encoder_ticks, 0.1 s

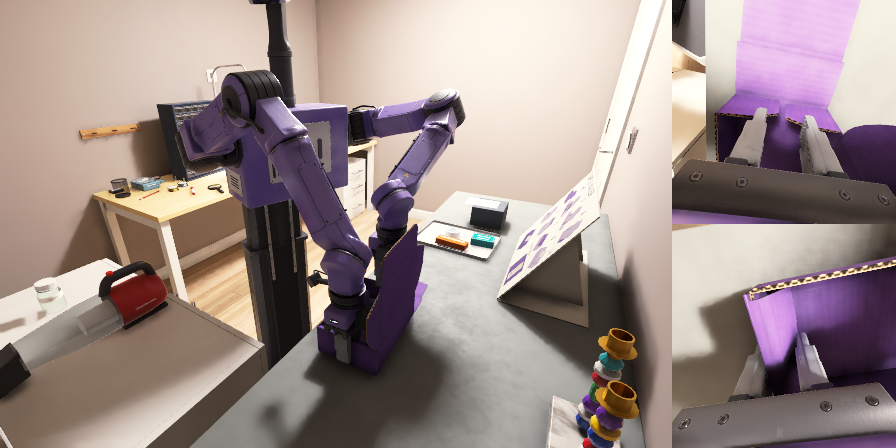R joints 121 -8 9 87 5 -39 2, 527 -137 27, 0 1 -100, -41 91 1, 28. L joints 106 20 56 103 -61 -70 29, 447 47 70, 1 0 -100, 91 41 1, 39. Torso joints 811. Base. Camera 945 -444 535, -76 51 -41, 57 82 -2
3421,1956,2154,3043,2099,1608,2072,28,3258,2275,2689,3216,1357,1248,2381,39,811,0,0,2048

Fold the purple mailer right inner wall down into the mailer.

3417,1952,2143,3036,2095,1607,2074,18,3245,2268,2686,3208,1357,1251,2376,40,810,0,0,2048
